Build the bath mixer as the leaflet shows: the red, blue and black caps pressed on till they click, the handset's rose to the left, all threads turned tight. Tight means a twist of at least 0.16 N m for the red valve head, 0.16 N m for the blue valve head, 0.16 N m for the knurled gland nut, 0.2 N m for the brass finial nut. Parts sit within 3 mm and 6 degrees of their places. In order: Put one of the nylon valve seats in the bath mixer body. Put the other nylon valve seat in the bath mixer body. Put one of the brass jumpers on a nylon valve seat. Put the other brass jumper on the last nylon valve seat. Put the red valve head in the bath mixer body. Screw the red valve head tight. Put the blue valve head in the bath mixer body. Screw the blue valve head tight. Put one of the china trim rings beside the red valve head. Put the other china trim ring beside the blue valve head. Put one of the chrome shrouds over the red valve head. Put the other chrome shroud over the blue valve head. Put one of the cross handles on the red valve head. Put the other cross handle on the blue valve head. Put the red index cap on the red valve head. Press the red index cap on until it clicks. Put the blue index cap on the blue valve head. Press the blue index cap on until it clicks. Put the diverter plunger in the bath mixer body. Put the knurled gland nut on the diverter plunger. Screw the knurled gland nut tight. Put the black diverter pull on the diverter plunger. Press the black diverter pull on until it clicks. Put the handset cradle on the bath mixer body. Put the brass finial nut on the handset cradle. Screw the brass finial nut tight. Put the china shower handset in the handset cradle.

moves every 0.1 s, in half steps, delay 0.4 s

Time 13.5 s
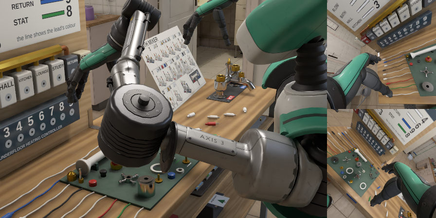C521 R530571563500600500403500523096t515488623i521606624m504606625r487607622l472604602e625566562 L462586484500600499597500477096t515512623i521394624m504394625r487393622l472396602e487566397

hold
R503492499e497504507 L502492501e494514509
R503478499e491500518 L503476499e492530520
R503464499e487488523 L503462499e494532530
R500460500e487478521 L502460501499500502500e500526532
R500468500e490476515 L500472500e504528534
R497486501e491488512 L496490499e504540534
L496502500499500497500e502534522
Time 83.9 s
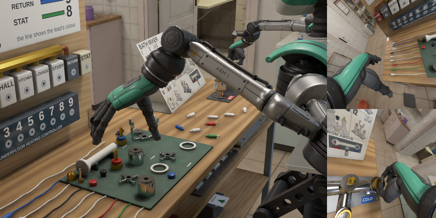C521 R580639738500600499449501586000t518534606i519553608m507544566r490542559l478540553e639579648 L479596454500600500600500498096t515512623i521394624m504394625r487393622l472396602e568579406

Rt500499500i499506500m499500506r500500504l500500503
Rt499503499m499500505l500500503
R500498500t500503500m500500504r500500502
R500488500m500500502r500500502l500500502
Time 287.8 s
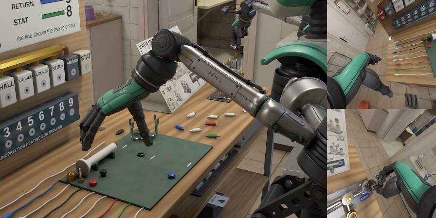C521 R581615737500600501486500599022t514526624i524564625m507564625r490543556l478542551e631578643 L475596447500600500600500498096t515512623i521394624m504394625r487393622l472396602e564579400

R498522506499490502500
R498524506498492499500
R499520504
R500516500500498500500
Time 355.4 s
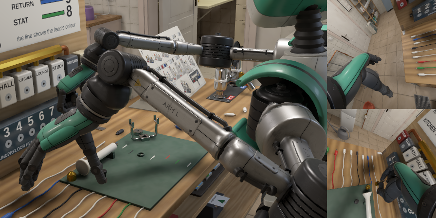C521 R441612523501600501410501456000t517536606i519553607m506544567r490541559l478540554e539580567 L459597415500600500600500498096t515512623i521394624m504394625r487393622l472396602e548579369

B487448501
B488450501
R501500498 B489454500
B491461500
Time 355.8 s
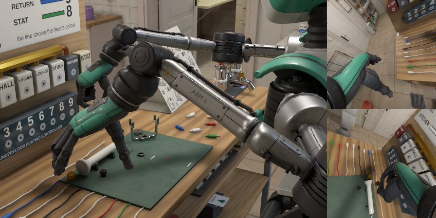C521 R454611537500600500410500456000t517536606i519553607m506544567r490541559l478540554e553580582 L471596429500600500600500498096t515512623i521394624m504394625r487393622l472396602e562579384

B493470500
B496481500
hold
hold
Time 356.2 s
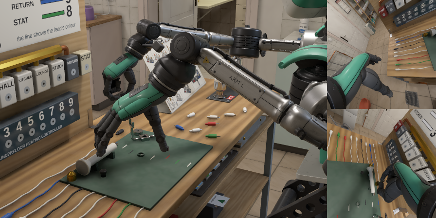C521 R470611554500600500410500456000t517536606i519553607m506544567r490541559l478540554e566580597 L488595446499600500600501498096t515512623i521394624m504394625r487393622l472396602e576579398

hold
hold
hold
hold
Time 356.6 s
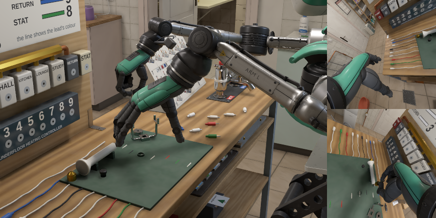C521 R473611558500600500410500456000t517536606i519553607m506544567r490541559l478540554e570580600 L491595450499600500600501498096t515512623i521394624m504394625r487393622l472396602e579579402

hold
hold
hold
hold
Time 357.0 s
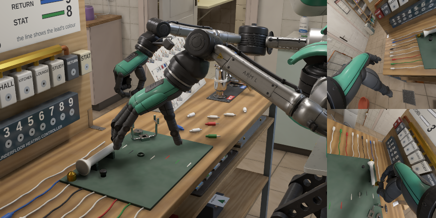C521 R473611557500600500410500456000t517536606i519553607m506544567r490541559l478540554e570580600 L490596449500600500600500498096t515512623i521394624m504394625r487393622l472396602e579579402

R512498518500506500500
R526498536500512500500
R542500558500520500500
R553500573500526500500
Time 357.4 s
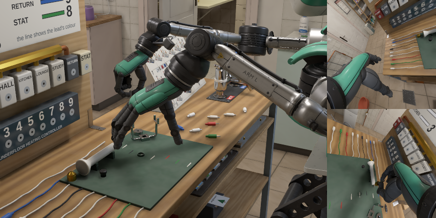C521 R473612557500600500410500456000t517536606i519553607m506544567r490541559l478540554e570580600 L490596449500600500600500498096t515512623i521394624m504394625r487393622l472396602e579579402

R559500584500530500500
R562500587498530499500e562502576
R562498587498532499500e565498569
R562498587501532498500e568496562
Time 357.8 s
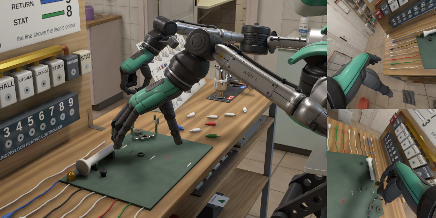C521 R479611566500600501406500466000t517536606i519553607m506544567r490541559l478540554e577582613 L490596449500600500600500498096t515512623i521394624m504394625r487393622l472396602e579579402

R562498587501532498500
R561500589499532497500
R561500589501530498500
R561500589501530498500
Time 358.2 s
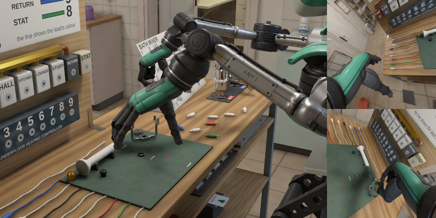C521 R493611585499600500401499489000t517536606i519553607m506544567r490541559l478540554e591582629 L490596449500600500600500498096t515512623i521394624m504394625r487393622l472396602e579579402

R563498590501532498500
R564498588501532498500e573494527
R562498587500532500500e573492523
R561500589500532500500e572494518
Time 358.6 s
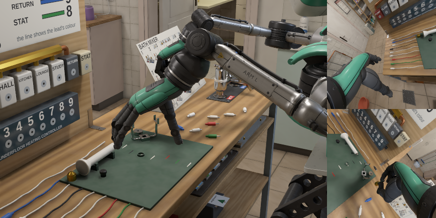C521 R506612603499600500401499512000t517536606i519553607m506544567r490541559l478540554e607583638 L490596449500600500600500498096t515512623i521394624m504394625r487393622l472396602e579579402

R562502587499530497500e568496514
R562498587499530497500
R562500587501532498500
R562498587500532500500
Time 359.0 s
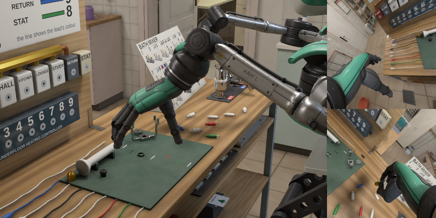C521 R521612625499600500408499538000t517536606i519553607m506544567r490541559l478540554e623582644 L490596449500600500600500498096t515512623i521394624m504394625r487393622l472396602e579579402

R562500587500532500500
R562500587501532498500
R562500587501530498500
R562498587500530500500
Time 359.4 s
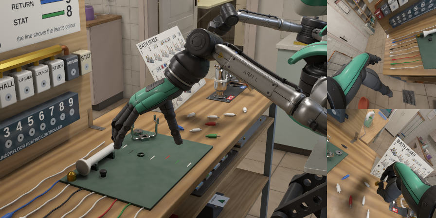C521 R533612641500600500417500556000t517536606i519553607m506544567r490541559l478540554e637582645 L490596449500600500600500498096t515512623i521394624m504394625r487393622l472396602e579579402

R562498587500532500500
R562500587501532498500
R562500587503532499500
R560500587503532499500
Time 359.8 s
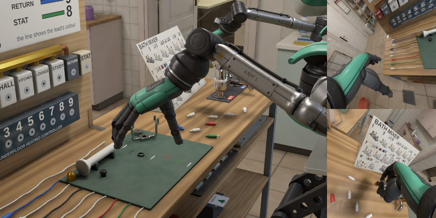C521 R547612660500600499433500574000t517536606i519553607m506544567r490541559l478540554e648581644 L490596449500600500600500498096t515512623i521394624m504394625r487393622l472396602e579579402

R560500587500530500500
R562500587500530500500
R562500587500532500500
R563500585501532498500
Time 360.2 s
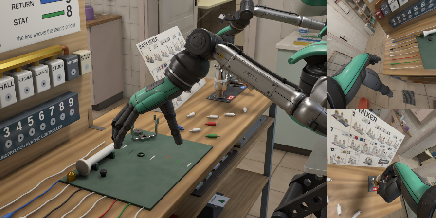C521 R562612682500600500455500589000t517536606i519553607m506544567r490541559l478540554e655580643 L490596449500600500600500498096t515512623i521394624m504394625r487393622l472396602e579579402

R558512581503530499500
R549528571503526499500
R530550542502516501500
R512566518502506501500
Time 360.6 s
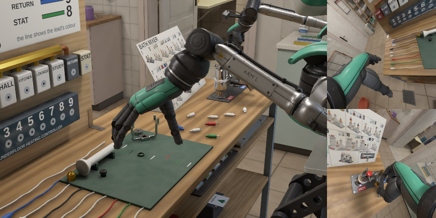C521 R574612698499600499474501597000t517536606i519553607m506544567r490541559l478540554e658580642 L490596449500600500600500498096t515512623i521394624m504394625r487393622l472396602e579579402

R503564503
R500546500
R501524498500500500500
R501508498
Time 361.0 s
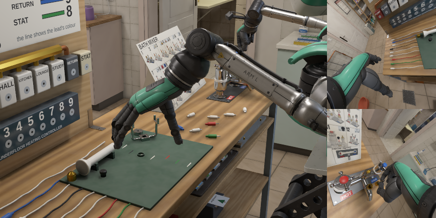C521 R583622711500600500490500599000t517536606i519553607m506544567r490541559l478540554e658581642 L490596449500600500600500498096t515512623i521394624m504394625r487393622l472396602e579579402

hold
hold
hold
R502508501
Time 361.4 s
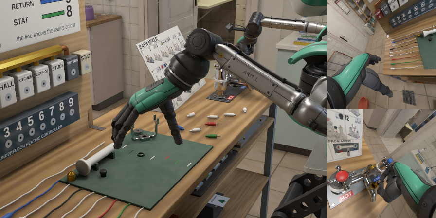C521 R583628711500600500490500599000t517536606i519553607m506544567r490541559l478540554e659582642 L490596449500600500600500498096t515512623i521394624m504394625r487393622l472396602e579579402

R504518500
R504522500
R502518501
R500514500
R500514500
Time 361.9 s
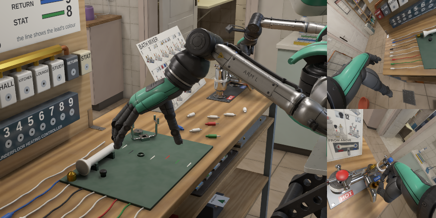C521 R583631711500600500490500599000t517536606i519553607m506544567r490541559l478540554e659582642 L490596449500600500600500498096t515512623i521394624m504394625r487393622l472396602e579579402

R500516500
R500516500
R500514500
R500512500
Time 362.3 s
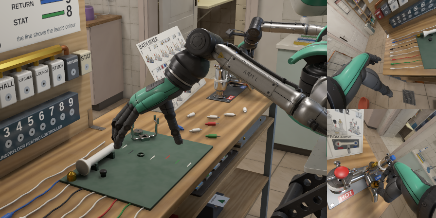C521 R583634711500600500490500599000t517536606i519553607m506544567r490541559l478540554e659582642 L490596449500600500600500498096t515512623i521394624m504394625r487393622l472396602e579579402

R501508498t501502500m500500499r500501499
hold
hold
hold
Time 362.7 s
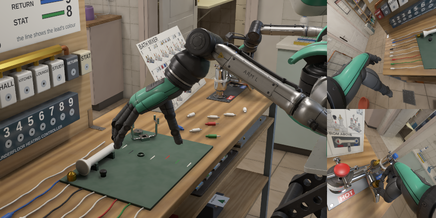C521 R583637711500600500490500599000t517536606i519553607m506544567r490541559l478540554e659583642 L490596449500600500600500498096t515512623i521394624m504394625r487393622l472396602e579579402

Rt500501499i500498499
Rt499500500i500499500
Rt500499500i500501500
Rt500498500i500502500
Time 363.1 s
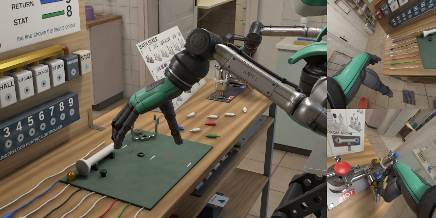C521 R583637711500600500490500599000t518536606i519553607m506544566r490542559l478540553e659583642 L490596449500600500600500498096t515512623i521394624m504394625r487393622l472396602e579579402

Rt501497500i500503500
Rt500497500i499503500
Rt500496500i499507500m500499503r500500502l500500502
Rt499499500m500499505l501498503
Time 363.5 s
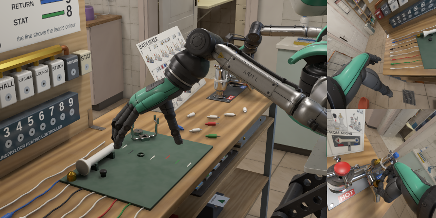C521 R583637711500600500490500599000t518535607i519555608m506544566r490542559l478540553e659583642 L490596449500600500600500498096t515512623i521394624m504394625r487393622l472396602e579579402

Rm500500505l501498503
Rm500500505r500500502l501499503
R500494500m500500502
R500482500m500500502r500500502
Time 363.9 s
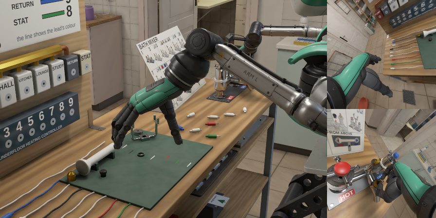C521 R583637711500600500490500599006t518531606i518562608m507543570r490542561l479539556e659583642 L490596449500600500600500498096t515512623i521394624m504394625r487393622l472396602e579579402

R500464500r500500502l500500501
R500446500l500500501
R500430500
R500420500r500499501l500501501
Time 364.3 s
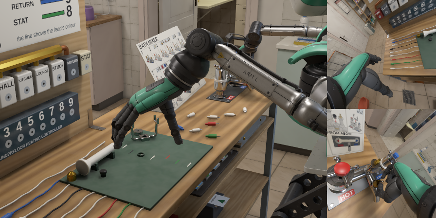C521 R583635711500600500490500599006t517532606i518563608m507543573r490542563l479539558e659583642 L490596449500600500600500498096t515512623i521394624m504394625r487393622l472396602e579579402

R500424500
R500442500r500499501
R499466502m500500501r500499501
R499486502
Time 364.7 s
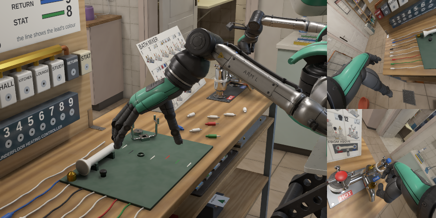C521 R583622711500600500490500599006t517532606i518563608m507543574r490542564l478539559e659581642 L490596449500600500600500498096t515512623i521394624m504394625r487393622l472396602e579579402

hold
hold
hold
hold
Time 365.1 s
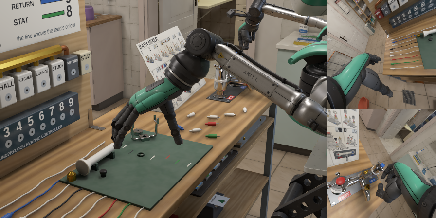C521 R583613711500600500490500599006t517532606i518563608m507543574r490540566l478539560e658580642 L490596449500600500600500498096t515512623i521394624m504394625r487393622l472396602e579579402

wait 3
Rt500499501i500501502
Rt501492509i499510511m499501511
Rt501480517i499524517m498512533
Rt501466515i504536512m499542546
Rt500469507i505530503m501554536
Rt497478500i506514500m502546516
Ri503504500m501526502
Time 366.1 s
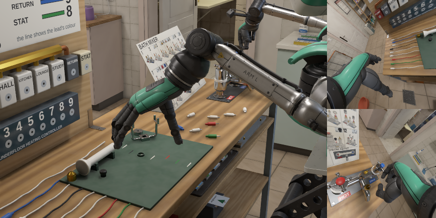C521 R583614711500600500490500599015t518526613i517570617m506543582r490540566l478539560e658580642 L490596449500600500600500498096t515512623i521394624m504394625r487393622l472396602e579579402

Ri502502500
hold
Rt500499500
R493500491500496500500t500509501i500492501m500495500
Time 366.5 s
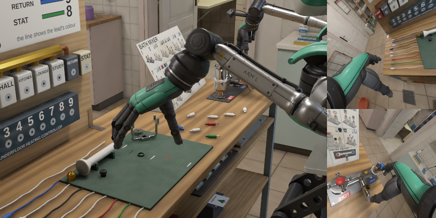C521 R583614711500600500490500599096t516490624i523604625m506600626r490540566l478539560e658580642 L490596449500600500600500498096t515512623i521394624m504394625r487393622l472396602e579579402

R478500478500490500500t500511501i500488501m500489500
R462500461500484500500t500514501i500488500m500488500
R444500441500476500500i500489500m500488500
R431500429500472500500i500488500m500488500
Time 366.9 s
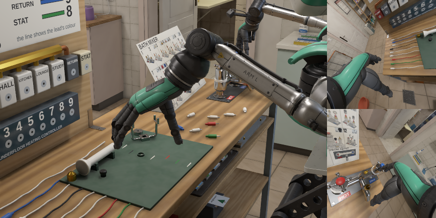C521 R583613711500600500489500599096t515488623i524605624m506606625r490540566l478539560e658580642 L490596449500600500600500498096t515512623i521394624m504394625r487393622l472396602e579579402

R426498425500470500500i500488500m500488500
R425498423500468500500t500501498i500495500m500488500
R425500423498468499500t500508499i500495500m500495500e469500507
R424500420498468499500t500511500m500496500
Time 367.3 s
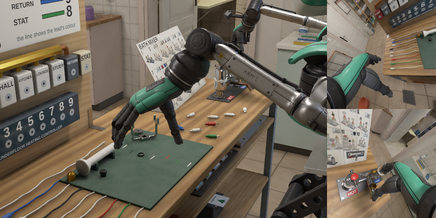C521 R572614699500600500473500596067t515505626i524586625m506589625r490540566l478539560e656581643 L490596449500600500600500498096t515512623i521394624m504394625r487393622l472396602e579579402

R423498422499468502500t500502500i500498500m500497499
R425502423500468500500t500512499i499492499m500491498r500500498l501500498
R427500424500468500500t500504500i500499500m500499500r500500501l501500500
R425500423499468502500t500510499i500496500m500498500r500501500l501500500
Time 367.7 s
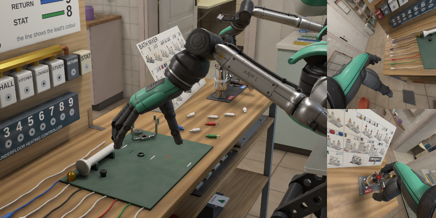C521 R558614684501600500453500588055t515509624i524579625m506579626r490540566l478539560e649582644 L490596449500600500600500498096t515512623i521394624m504394625r487393622l472396602e579579402

R426500421497468501500t500499500i501503500m500504501r500500501l500500501
R426500421498468499500
R425500423500468500500i500503500
R425500423500468500500e436502492
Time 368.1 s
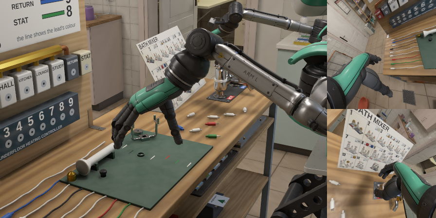C521 R541614668500600500434500575041t515518624i523574625m506574625r490540565l479539559e639584645 L490596449500600500600500498096t515512623i521394624m504394625r487393622l472396602e579579402

R425500423499470502500e435500489
R425498423499470502500e433502484
R426500421500468500500e433506480
R426498421499468502500e428500476
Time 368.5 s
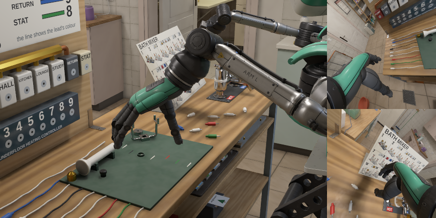C521 R525614651501600500417501556044t515518624i524576625m506577625r490540566l479539560e625586644 L490596449500600500600500498096t515512623i521394624m504394625r487393622l472396602e579579402

R425502423499468502500
R427500424501468503500
R428500422500468500500
R427504424500470500500
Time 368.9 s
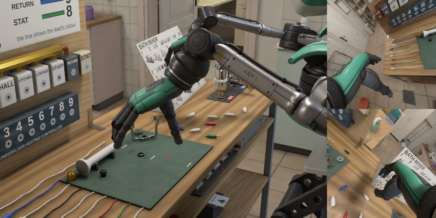C521 R509614634501600500407501536044t515517624i524577625m506577625r490540566l479539560e610587639 L490596449500600500600500498096t515512623i521394624m504394625r487393622l472396602e579579402

R428512426499470502500
R437528432499472502500
R446546442501478503500
R459564458501484503500
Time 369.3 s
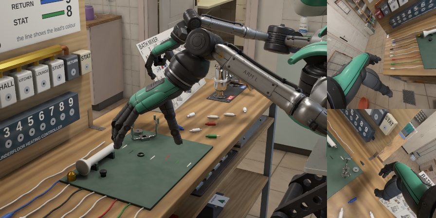C521 R490615615501600500400501510044t515517624i524577625m506577625r490540566l479539560e594587630 L490596449500600500600500498096t515512623i521394624m504394625r487393622l472396602e579579402

R474574474499488502500e484524476
R486572486
R495556496499498502500
R501538498
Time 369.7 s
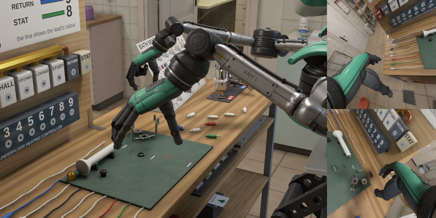C521 R479622603501600500400501493044t515517624i524577625m506577625r490540566l479539560e583590620 L490596449500600500600500498096t515512623i521394624m504394625r487393622l472396602e579579402

hold
hold
hold
hold
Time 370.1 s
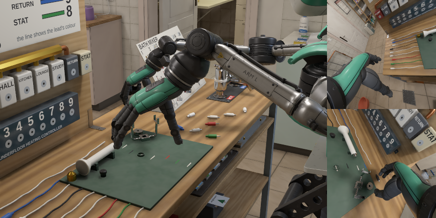C521 R476635600500600500401500489044t515517624i524577625m506577625r490540566l479539560e582594618 L490596449500600500600500498096t515512623i521394624m504394625r487393622l472396602e579579402

hold
R496518505
R493536508
R493552506
R497558503
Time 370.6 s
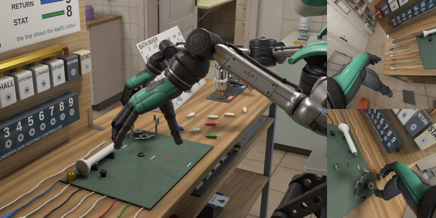C521 R476636600500600500401500489044t515517624i524577625m506577625r490540566l479539560e583595618 L490596449500600500600500498096t515512623i521394624m504394625r487393622l472396602e579579402

R500562500
R501558498
R502548501
R502534501
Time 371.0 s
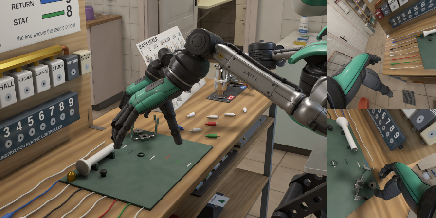C521 R475648601500600500401500489044t515517624i524577625m506577625r490540566l479539560e582599616 L490596449500600500600500498096t515512623i521394624m504394625r487393622l472396602e579579402

R500516500
hold
hold
Rt500505500i500495500m500495500
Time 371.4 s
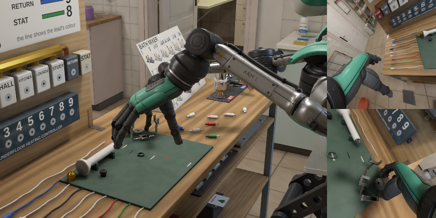C521 R475658601500600500401500489044t515517624i524577625m506577625r490540566l479539560e582603614 L490596449500600500600500498096t515512623i521394624m504394625r487393622l472396602e579579402

Rt500511500i500489500m500489500
Rt500502500i500497500m500498500
Rt500505499i500499499m500499499r500500499l500500499
Rt500510498i499496499m500496499r500500497l500500497
Rt501515497i499493499m500492498l501500497
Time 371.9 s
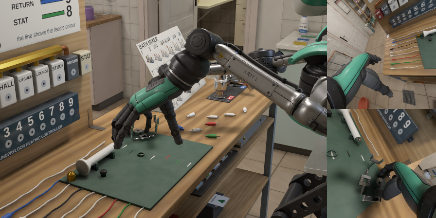C521 R475658601500600500401500489039t515520624i524574625m506574625r490540566l479539560e582604614 L490596449500600500600500498096t515512623i521394624m504394625r487393622l472396602e579579402

R499492502r500500497
R499480502i500493499r500500497l501501498
R500456500t500509498i500494499l501500498e499476513
R500432500t500507498i500496499m500496499r500500497l500500498
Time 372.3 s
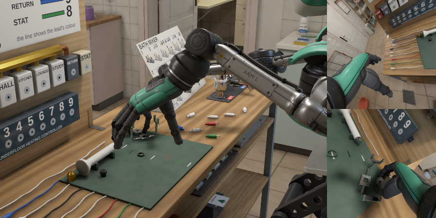C521 R475658601500600500401500489027t515527624i523569625m506569625r490540563l479539557e582604614 L490596449500600500600500498096t515512623i521394624m504394625r487393622l472396602e579579402

R500414500t500508498i499496499l500500498
R500406500t501510498i499495499m500495499r500501497l500500498
R504404506501502498500t501512497l500501498
R514406514501506498500i499494499m500494498r500501498l500501498
